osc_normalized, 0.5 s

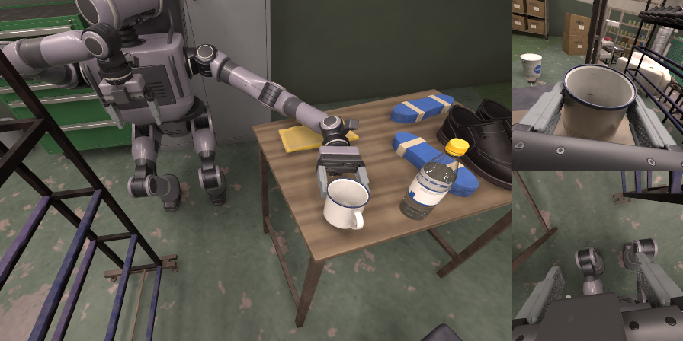R 399 60 872, 0 0 -100, 0 -100 0, 94. L 695 551 808, 97 -20 -10, -20 -98 2, 79. Camera 1018 329 1238, -70 6 -71, 13 99 -5

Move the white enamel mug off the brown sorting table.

[0.000, 0.000, 0.000, 0.000, 0.000, 0.000, -1.00, 0.252, 0.257, 0.106, -0.023, -0.186, 0.445, -0.47]
